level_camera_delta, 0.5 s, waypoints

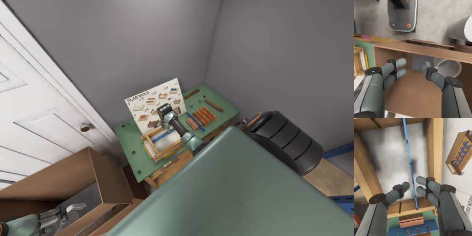R -77 736 441, -5 100 8, -51 -9 86, 12, tips 0 -15 145, 12 14 146, -12 14 146. L -419 546 -50, 11 99 8, -76 13 -64, 28, tips 0 23 145, 12 -22 146, -12 -22 146. Base. Camera 1687, 0 80 60, 100 0 0

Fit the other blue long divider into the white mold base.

R594492552500569500502t500499500i500501500m500501500 L501500501501500500499t500500500i500500500m500500500 B500499500
